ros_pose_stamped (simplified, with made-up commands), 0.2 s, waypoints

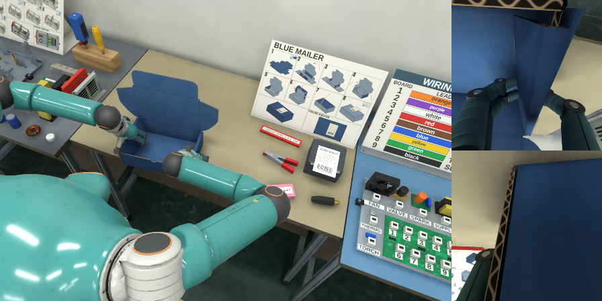R 510 -98 827, 70 4 -71, -10 99 -5, 3, tips 0 -9 144, 12 12 146, -12 12 145. L 483 137 831, 40 5 -91, -14 99 -1, 19, tips 0 17 144, 12 -20 145, -12 -18 146. Base. Camera -74 -380 1734, 57 17 -80, 36 -93 5
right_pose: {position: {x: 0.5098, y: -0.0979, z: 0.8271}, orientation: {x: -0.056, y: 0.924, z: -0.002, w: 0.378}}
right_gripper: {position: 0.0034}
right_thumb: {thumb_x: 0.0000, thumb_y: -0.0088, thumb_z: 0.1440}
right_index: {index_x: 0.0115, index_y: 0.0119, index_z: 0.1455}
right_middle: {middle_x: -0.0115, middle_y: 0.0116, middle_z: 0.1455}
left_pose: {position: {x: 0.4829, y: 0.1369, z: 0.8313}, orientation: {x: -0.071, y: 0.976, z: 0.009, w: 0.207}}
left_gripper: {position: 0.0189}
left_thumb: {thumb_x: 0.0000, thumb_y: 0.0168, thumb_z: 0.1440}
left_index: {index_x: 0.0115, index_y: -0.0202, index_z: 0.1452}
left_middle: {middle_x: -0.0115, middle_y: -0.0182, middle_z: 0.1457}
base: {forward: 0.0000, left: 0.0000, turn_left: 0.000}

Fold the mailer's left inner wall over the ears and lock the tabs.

right_pose: {position: {x: 0.5105, y: -0.1012, z: 0.8264}, orientation: {x: -0.053, y: 0.925, z: -0.005, w: 0.377}}
right_gripper: {position: 0.0000}
right_thumb: {thumb_x: 0.0000, thumb_y: 0.0130, thumb_z: 0.1319}
right_index: {index_x: 0.0115, index_y: -0.0064, index_z: 0.1373}
right_middle: {middle_x: -0.0115, middle_y: -0.0085, middle_z: 0.1355}
left_pose: {position: {x: 0.4825, y: 0.1398, z: 0.8328}, orientation: {x: -0.071, y: 0.975, z: 0.013, w: 0.208}}
left_gripper: {position: 0.0000}
left_thumb: {thumb_x: 0.0000, thumb_y: -0.0019, thumb_z: 0.1351}
left_index: {index_x: 0.0115, index_y: -0.0017, index_z: 0.1388}
left_middle: {middle_x: -0.0115, middle_y: -0.0034, middle_z: 0.1397}
base: {forward: -0.0001, left: 0.0001, turn_left: 0.000}
